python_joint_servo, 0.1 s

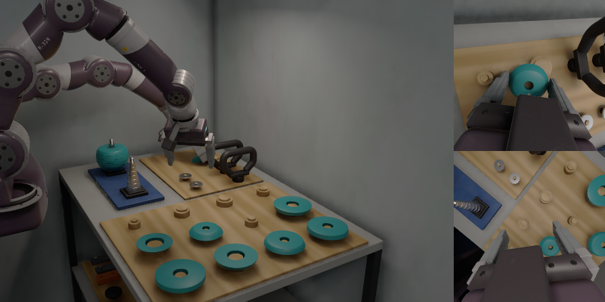R joints 10 14 19 102 37 37 -88, 486 -180 174, 27 32 -91, 76 -64 0, 94. L joints 6 71 2 53 36 35 -51, 710 186 31, 44 -29 -85, -35 -93 13, 82. Torso joints 678. Base. Camera 17 -1146 579, 48 81 -33, 86 -51 1
right.servo_j([0.168, 0.249, 0.335, 1.787, 0.637, 0.643, -1.532])
right.gripper.move(0.094)
left.servo_j([0.112, 1.232, 0.032, 0.917, 0.630, 0.607, -0.899])
left.gripper.move(0.082)
torso.move(0.678)
base.move(0.000, 0.000, 0.000)

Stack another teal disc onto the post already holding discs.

right.servo_j([0.169, 0.246, 0.335, 1.790, 0.638, 0.642, -1.534])
left.servo_j([0.114, 1.204, 0.030, 0.932, 0.626, 0.622, -0.891])
left.gripper.move(0.070)
